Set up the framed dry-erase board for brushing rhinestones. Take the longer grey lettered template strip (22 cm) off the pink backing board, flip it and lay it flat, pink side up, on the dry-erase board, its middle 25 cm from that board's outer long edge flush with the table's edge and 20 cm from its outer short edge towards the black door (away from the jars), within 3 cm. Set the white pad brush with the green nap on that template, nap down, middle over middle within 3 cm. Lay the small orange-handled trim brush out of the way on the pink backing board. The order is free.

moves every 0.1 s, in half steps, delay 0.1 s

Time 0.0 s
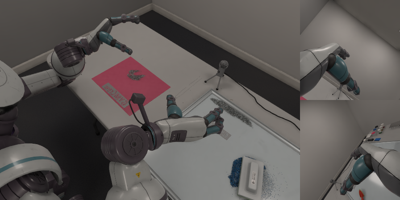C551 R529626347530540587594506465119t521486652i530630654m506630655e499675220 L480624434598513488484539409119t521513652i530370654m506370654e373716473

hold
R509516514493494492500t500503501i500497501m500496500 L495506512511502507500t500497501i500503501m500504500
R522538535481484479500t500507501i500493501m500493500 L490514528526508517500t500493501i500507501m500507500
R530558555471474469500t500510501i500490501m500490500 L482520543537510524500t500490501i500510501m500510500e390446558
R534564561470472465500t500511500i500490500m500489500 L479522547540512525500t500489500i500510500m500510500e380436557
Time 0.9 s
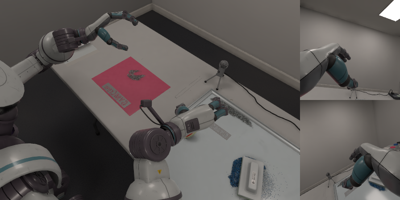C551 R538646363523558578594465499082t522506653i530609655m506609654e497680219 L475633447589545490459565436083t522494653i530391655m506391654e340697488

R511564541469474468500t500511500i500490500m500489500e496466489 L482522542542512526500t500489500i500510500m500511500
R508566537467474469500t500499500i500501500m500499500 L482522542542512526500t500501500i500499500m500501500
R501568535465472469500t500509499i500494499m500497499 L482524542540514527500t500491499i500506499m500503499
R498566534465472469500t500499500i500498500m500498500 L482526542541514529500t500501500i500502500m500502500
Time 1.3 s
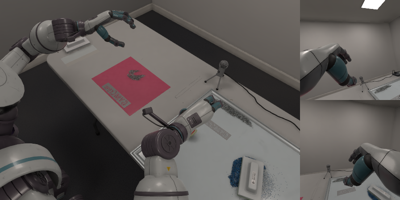C551 R540660371524570567582448526068t521514653i530602655m506602654e497671217 L471638455578563499442571460069t522486653i530397655m506398654e325683491

R495566531466474471500t500504500i500495500m500495500 L481530540542514526500t500496500i500505500m500505500
R493568530464474472500t500502500m500500501 L481532538542514526500t500498500m500500501
R490568528464474472500t501517498i500489498m500496499 L478538536540516527500t501483498i500511499m500504499e454452500
R488570527464474472500t500501500i500498500m500498500 L476542535540518525500t500499500i500502500m500502500e457460497
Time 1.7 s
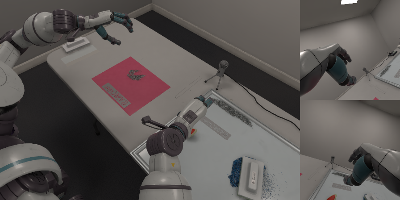C551 R539674376529580552563443553055t522521653i530595654m506598654e500675221 L466646464565575512426566487056t522479653i530404655m506402654e315673492

R487570525462474472500t500501500i500499500 L472548532540518525500t500499500i500501500e456468495
R485568524462474472500t499494501i500504501 L470554531538520526500t499506501i500496500
R482568523462474474500 L467562527538522526500
R481572521462474474500 L464570526537524524500
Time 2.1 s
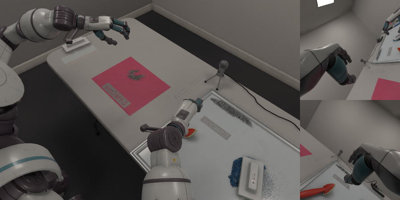C551 R536688380537585536540450577055t521521653i530595655m506596654e504681228 L460657470554580526416552515055t521479653i530404654m506404654e307668490

R482572523462474472500t500499500 L459578524535524524500
R482572523462476472500 L456586520533526525500
R479570521462476472500 L450596516531530524500
R479572521462476472500 L447606511528532522500
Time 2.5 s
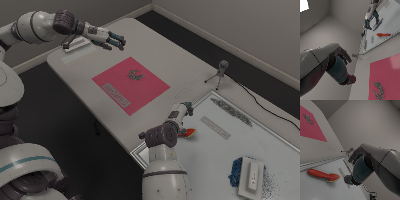C551 R533703384549584521517467593056t521520653i530596655m506596654e507688236 L451674475546581536414531541056t521480653i530404654m506404654e297667487

R481572521462474472500 L443612506526534523500
R481572521462474474500 L442614502522534522500e450496480
R486554515471482480500 L444614501519534521500e458496482
R492526507 L442616502519532521500e463500482
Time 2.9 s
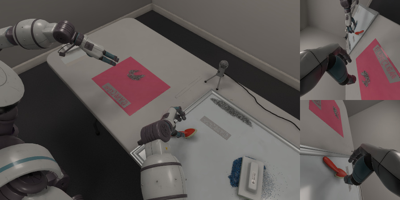C551 R530716387562578510497490599056t521520653i530596655m506596654e510695245 L439697476543581539424510564056t521480653i530404654m506404654e287667483

R496506501495498497500 L441616500519532521500e470504484
L441614500519534521500
R500500500 L456586499516526516500
L479542500
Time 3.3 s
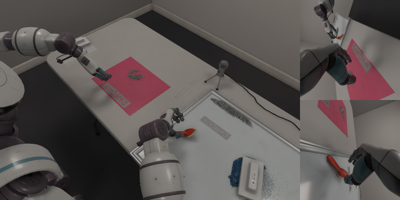C551 R530717388563577509496492600056t521520653i530596655m506596654e510695246 L428719476542581541439491579056t521480653i530404654m506404654e281668480

L496508499501502504500
hold
hold
L502528508
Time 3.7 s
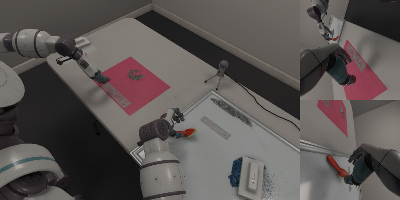C551 R530717388563577509496492600056t521520653i530596655m506596654e510695246 L427720476541581541440490579056t521480653i530404654m506404654e281668480

L504554513
L504566513
L504554511
L502542506
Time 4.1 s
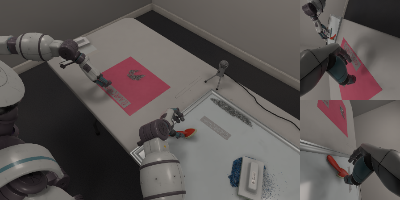C551 R530717388563577509496492600056t521520653i530596655m506596654e510695246 L428731478541582541440490579056t521480653i530404654m506404654e282671480

L501532504
L503518501
hold
hold
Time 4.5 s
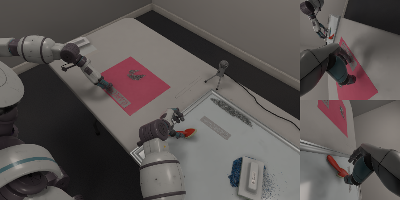C551 R530717387563577509496492600056t521520653i530596655m506596654e510695246 L428734478541581541440491580055t521480653i529406654m506404654e282673480

Li502498501
hold
R503516503 Li502497501
R508542504500498500500
R512562505e491512490 Li502496501
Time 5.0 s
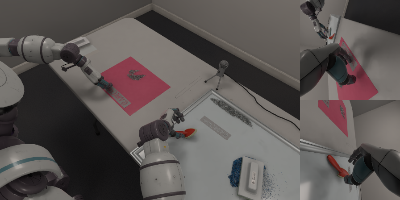C551 R530720388563577509496492600056t521520653i530596655m506596654e509697245 L429734478542581540440491580056t521480653i529406654m506404654e282672480

R512564505500498500500
R509554503
R505544503 Li502496501
R505528503t500504500i500496500m500497500 Li502495501
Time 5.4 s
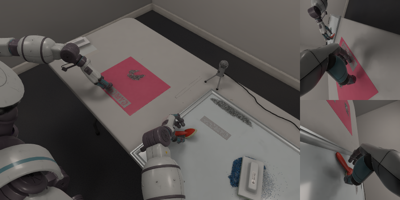C551 R532730388563577510495492600056t521520653i530596655m506596654e508699244 L429734478542581540440491580056t521480653i529405654m506404654e282672480

Rt500505500i500495500m500495500
Rt500505500i500495500m500495500
Rt501504500i500494500m500495500
R502502499t501504500i500494500m500495500 Li502495501
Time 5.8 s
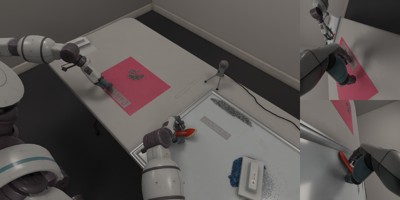C551 R532733388563577510495492600046t521524653i530591655m506591654e507700244 L428734478542581540440491580056t521480653i530405655m506404654e282672480

Rt501504500i500494500m500495500 Li503494501
Rt500504500i500494500m500495500
Rt500504500i500494500m500495500
Rt500504500i500494500m500495500 Li502494501
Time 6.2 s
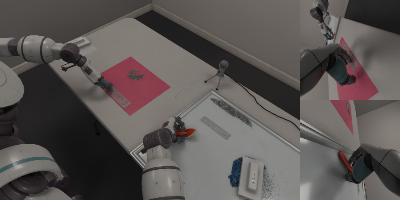C551 R532732388563577510495491599034t521529653i529583655m506584654e507700244 L429734479542581541440491580056t521480653i530405655m506404654e282672480

Rt500504500i500493500m500495500
Rt500504500i500493500m500495500
Rt500505500i500493499m500495500 Li502493501
Rt500505500i501492499m500495500
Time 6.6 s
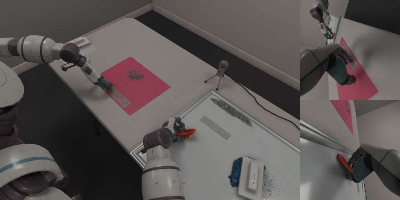C551 R532732388563577510495491599022t522534653i529576655m506578654e507700244 L428734479542581541440491579056t521480653i530405655m506404654e282672480

Rt500505500i501493499m500495500
Rt499500500i500499500m500495500 Li502493500
Rm500495500
Rm500495500
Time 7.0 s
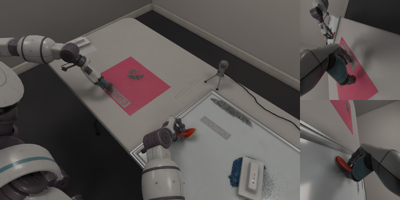C551 R532732388563577510495491599017t521535654i529573655m506572655e507700244 L428734479542581541440491579056t521480653i530404654m506404654e282672480

Rt501500500m500495500
Rm500495500
Rt501506499i500497499m500499499
Rt501512497i500493498m500499498
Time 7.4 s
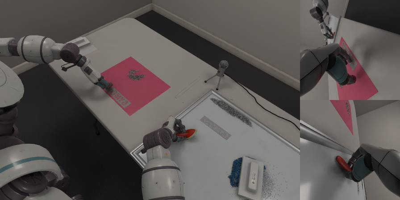C551 R532732388563577510495491599015t521535654i529573655m506568655e507700244 L428734479542581541440491579056t521480653i530404654m506404654e282672480

Rt501518495i500489496m500497497 Li501493501
R501496502t501517495i500488496m500495498
R501484502
R503462503t501513497i500490497m500496499
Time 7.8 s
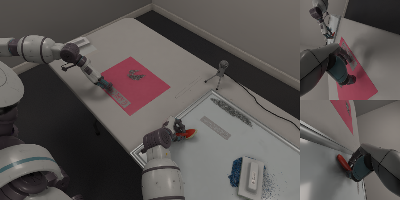C551 R532731388563577510495491599011t521538653i530572655m506568654e507699244 L428734479542581541440491580056t521480653i530404654m506404654e282672480

R503442501t501511497i500491497m501497498
R501444502 Li502492501
R501468502
hold
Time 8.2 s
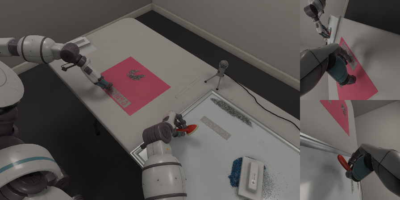C551 R532722388563577510495492599012t521538653i530572655m506568654e509697245 L428734479542581541440491580056t521480653i530404655m506404654e282672480

R503502501
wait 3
Li503492501
R501504502
hold
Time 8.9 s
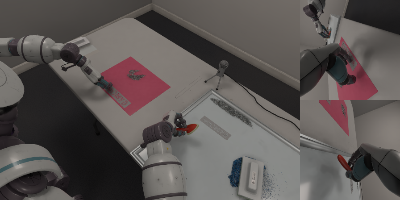C551 R533721388563577510495492599012t521538653i530572655m506568654e509696245 L428734479542581541440491580056t521480653i530404655m506404654e282672480

hold
hold
R477488541500486500500
R450476581501472502500e523518564
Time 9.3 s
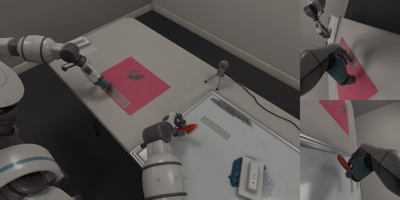C551 R532722389563577510494492599012t521538653i530572655m506568654e510697247 L428734479542581541440491579056t521480653i530404655m506404654e282672480

R435480605500464500500t501512497m500497499e527524586 Li502493500
R435492605500462500500t501514497i499490497m500496499 L500514500
R434504603500462500500t501516496i499489496
R434508603501462502500i499488496
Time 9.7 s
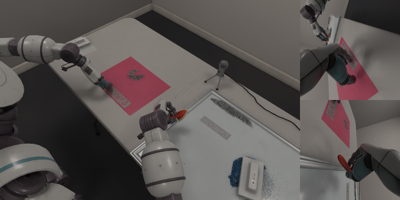C551 R519718409558577525470492595012t521538653i530572655m506568654e515703265 L428734479542581541440491579056t521480653i530404654m506404654e282672480

R434510603501464502500m500495498
R435508605501464502500
R435510605501462502500
R435510605502462499500
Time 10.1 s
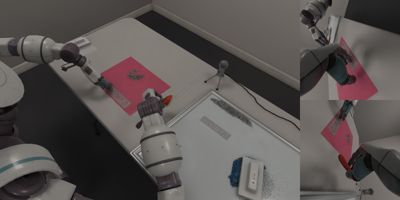C551 R505720431550578539447492584011t521538653i529572655m506568654e516708285 L428734479542581541440491579057t521480653i530404654m506404654e282672480

R437510604502462499500e504504597 Li502493501
R436514602501464502500e500500599
R445522591501468502500
R454536573501474502500
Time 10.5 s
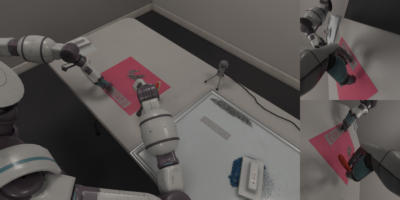C551 R491722452538578550427492568011t521538653i529572655m506568654e516708305 L428734479542581541440491579057t521480653i530404654m506404654e282672480

R475552541501484502500
R490558516
R503550501t501514496i500489496m500496498
R502534499t501511497i500491497m500498498
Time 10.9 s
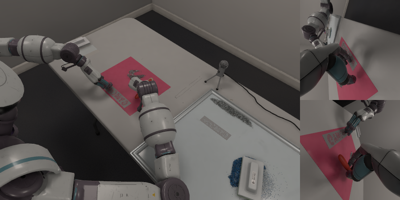C551 R486732459533578554421491561011t521538653i529572655m506568654e513713309 L428734479542581541440491579057t521480653i530403654m506404654e282672480

R503516501
R500508500
Li502494501
hold
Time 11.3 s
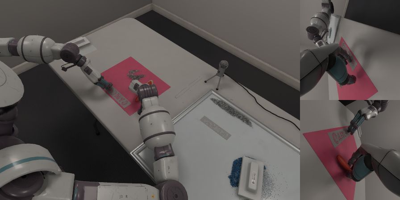C551 R486734459533578554421491561012t521538653i529572655m506568654e513714308 L428734479542581541440491579057t521480653i530404654m506404654e282672480

Rt501513496i500490496m500497499
Rt500506498i500495498m500498499
Rt500500501i500500501m501500500
Rt500499500i500501500m500501500
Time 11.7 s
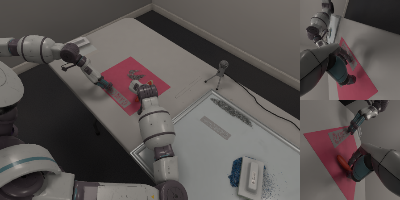C551 R486734459533577554421491561013t521537653i529572655m506568654e513714308 L428734479542581541440491579056t521480653i530404655m506404654e282672480

hold
Rt500500499i500502499m500502500
Rt500499500i500502500m500502500
Rt501495500i500506500m500507500
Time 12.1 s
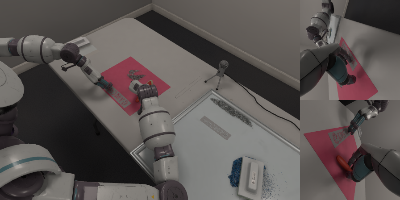C551 R486735459533578554421491561016t520536653i529574654m506570654e513714308 L428734479542581541440491579056t521480653i530404655m506404654e282672480

Rt501492500i500512500m500513500
Rt501491500i501516500m500515501
Rt500491500i501518499m500514501
Rt500491500i501509500m500510501
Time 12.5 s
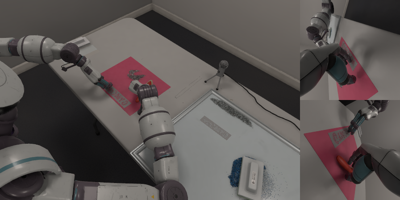C551 R486735459533578554421491561041t521527653i530591654m506586654e513714308 L428734479542581541440491579056t521480653i530404655m506404654e282672480

Rt501492500i500502500
Rt501494500i500497501
hold
R500490500t501496500i500500501m500502500 L500504500i502493501
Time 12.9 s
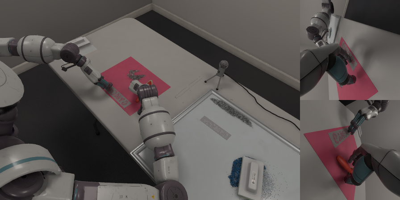C551 R486735459533578554421491561052t521519653i530592655m506592655e513714308 L428734479542581541440491579056t521480653i530404655m506404654e282672480

R498470494i500501500 L503490501
R492442488t501500500 L506470500503502503500
R484420476499500498500t500504501 L513448500503506501500i501498500
R468412460497500490500t500505500 L518432496500508500500i500501500e520490510
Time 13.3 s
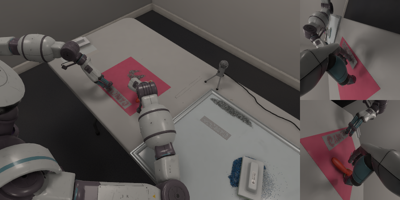C551 R485727458533578554421491561056t522517653i530593655m506593655e514712308 L429730479541582541441490580060t521480653i532397656m506404654e283672481

R444422442493502477500t500505500 L523424495500508500500i499503499e523488514
R424436432489504466500 L528422489500508500500i499504499
R412446427487506458500 L532422483500508500500i499504499
R404458436483508455500e509454573 L534426476500508500500i499503500
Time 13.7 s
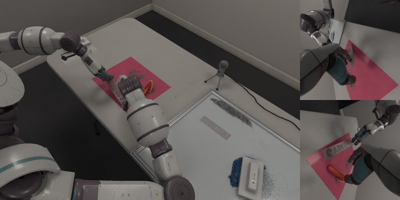C551 R474712445547573550422508562050t522522653i530593655m506593655e518704308 L434715477544581538446490583058t521480653i531401655m506404654e287670483

R393470454485510452500e497456614 L537430471500506500500
R385484476487512454500 L536440469500506500500i499502500
R379494495490514457500 L535450470500506500500
R387510515490516457500 L531460471500506500500
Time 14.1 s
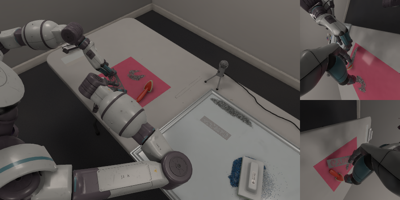C551 R455706436571557540434536566050t522523653i530593655m506594655e517696328 L441701471545581536450490586057t521480653i530404655m506404654e296670487

R410530541490516457500 L528464470500504500500
R440540549492514463500 L526468475500504500500e535492512
R470528533495508478500 L516482484
hold
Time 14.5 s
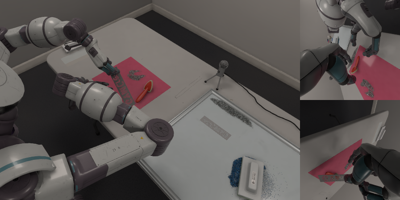C551 R440711443588537529454555569050t522523653i530593655m506594655e504693360 L447694466546582535452489587056t521480653i530404655m506404654e305670490

hold
hold
R498502501
hold
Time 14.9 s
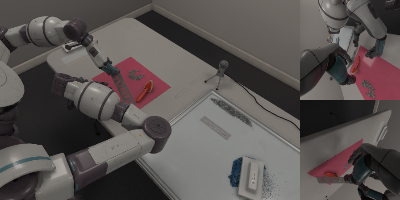C551 R439711443588537529454556569050t522523653i530593655m506594655e501692363 L447694465546582535453489587056t521480653i530404655m506404654e306669490

L500500500
L500500500
hold
R498502501
hold
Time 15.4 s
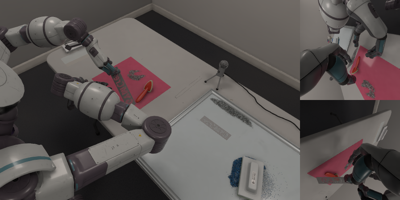C551 R439711443588537529454556569050t522523653i530593655m506594655e501693363 L447694465546582535453489587056t521480653i530404655m506404654e306669490

Li501500500
R502500499i500499500m500498500
R521500500497500497500t499504500i500496500m500496500 Li500499500
R548500499492500494500t500505499m500498499 Li500499500
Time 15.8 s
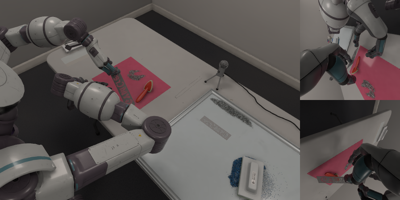C551 R439711443588537529454556569049t522523653i530593655m506592655e501693363 L447694465546582535453489587056t521480653i530404655m506404654e306669490

R565500500487500494500t499500500i500499500m500499500
R567502500487500494500t500501500i500499500m500499500e530472467
R553504502492500494500t500506499i500495499m500497499
R540508506t500499500i500499500m500499500
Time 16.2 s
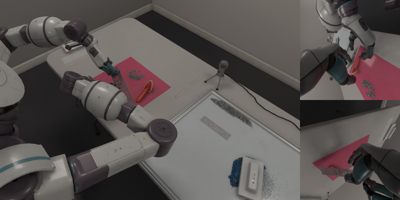C551 R453711443590534526457564564041t521527653i530588654m506589654e508688356 L447694465546582535453489587057t521480653i530404655m506404654e306670490

R523508505t500501500i500497500m500497500
Rt500502501i500496501m500496501 Li499500500
Ri500495500
Rt500504500i500494500m500495500
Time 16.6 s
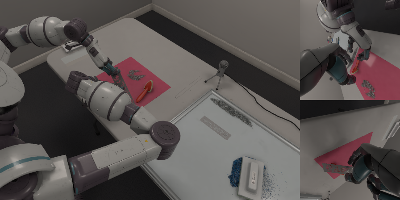C551 R456712444590534526457564564034t522530653i530584655m506585655e509688354 L447694465546582535453489587057t521480653i530404655m506404654e306670490

Rt500505500i500494500m500494500
Ri500494500
Rt500504500i500494500m500495500 Li500501500
Rt500504500i500494500m500494500
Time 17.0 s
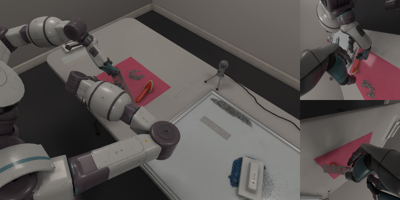C551 R456712444590534526457564564023t522535653i530576655m506579655e509688354 L447694465546582535453489587057t521480653i529404655m506404654e306670490

Rt500505500i500494500
Rt500505500i500494500m500494500 Li501500500
Rt499505500i500494500m500494500
Rt499505500i500493500m500494500
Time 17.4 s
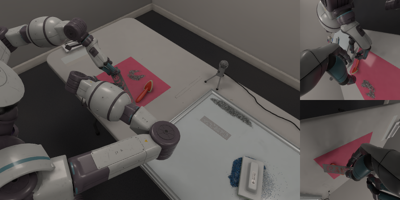C551 R456712444590534526457564564010t522540653i530569655m506572655e509688354 L447694465546582535453489587056t521480653i530404655m506404654e306670490

Rt500505500m500494500
Rt500505500i500497499m500494500
Rt500505500
Rt500505500
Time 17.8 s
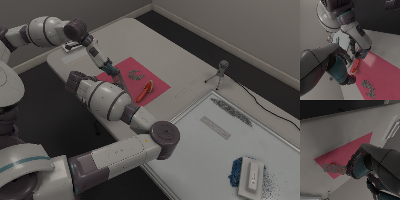C551 R456712444590534526457564564000t521545654i530564655m506566655e509688354 L447694465546582535453489587056t521480653i530404655m506404654e306670490

Rt501507497i500494498m500497498 L497482505
Rt502515494i499488496m501494496 L495462510i499500500
Rt503522491i499483493m501491495 L492446513
R501500497 L490442514t500499500i499502500m500501500
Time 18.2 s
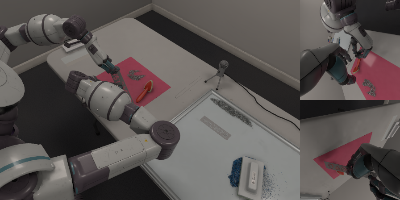C551 R455712444590534526457564564000t521547653i530562654m506564654e509688354 L447690466546582535453489587059t521480653i530399655m506404654e306669490

R517480488504502505500i499486494m500493497 L490456514t500495500i500504500m500504500
R538452473507504510500 L491480511t500492500i500506500m500508500
R554448466517510522500 L494492508t500490500i500509500m500510500
R559466469525514532500 L494494508t500489500i500510500m500511500
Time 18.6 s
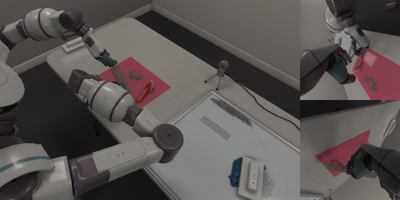C551 R461705440588539526455557569000t521547653i531562654m506564654e514687346 L445682469546581535453490587043t521473653i530409655m506411654e305666490

R559486473531516536500 L492494509t500490500i500511500m500511500
R559492475531516538500 L493494511t500490500i500511500m500511500
R557494475531518538500e519538389 L492494509t500497500i500506500m500505500
R557494475533518538500e513536389 L494494506t500497500i500506500m500504500
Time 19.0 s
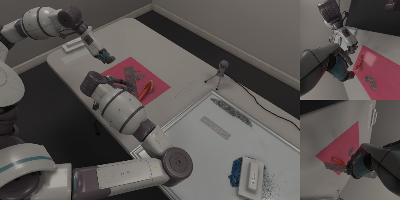C551 R472704435578557526452528583000t521547653i530562654m506564654e519695324 L443681471546581535453490587019t521462653i530421655m506424655e304666490

R557496475532516536500e506536387 L520506483501508497500t500499499i500502499m500501499e521502506
R557498475533516538500e501538384 L555520455503520495500t501492498i500506498m500503499e559514513
R559500475533516538500 L582532434503528495500t500498500i500502500m500501500e588526518
R560502472533518538500 L586534428503528495500t500498500i500501500e597530515
